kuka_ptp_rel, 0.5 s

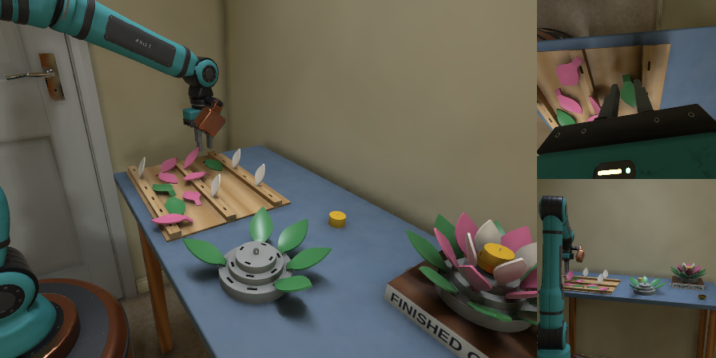R joints -9 2 112 0 66 94, 639 95 65, 0 0 -100, 100 10 0, 26. Camera 204 -792 406, 56 71 -42, 79 -61 2

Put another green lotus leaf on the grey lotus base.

PTP_REL {A1 -0.01, A2 0.94, A3 1.83, A4 0.01, A5 -2.76, A6 0.00}
